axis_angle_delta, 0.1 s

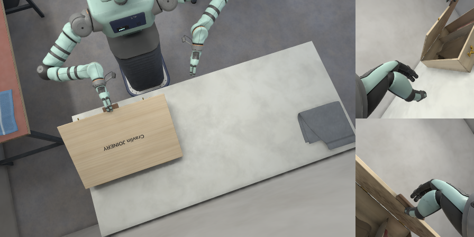R 525 -220 1097, 74 0 -68, 68 0 74, 25, tips 12 21 104, 18 58 105, 4 58 105. L 448 247 1042, 31 -14 -94, -86 39 -34, 36, tips 13 -15 105, 17 -63 105, 3 -64 105. Base. Camera 908 -4 2243, -19 7 -98, 32 95 1

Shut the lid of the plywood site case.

right position: -1.4 0.0 -2.9; rotation: -0.09 -1.00 0.00 2.0; gripper: 1.0; thumb: 0.0 0.7 -0.1; index: 0.0 0.0 0.0; middle: 0.0 0.0 0.0
left position: 0.0 0.0 0.0; gripper: 3.6; thumb: 0.0 0.0 0.0; index: 0.0 -0.1 0.0; middle: 0.0 0.0 0.0
base: 0.0 0.0 0.0
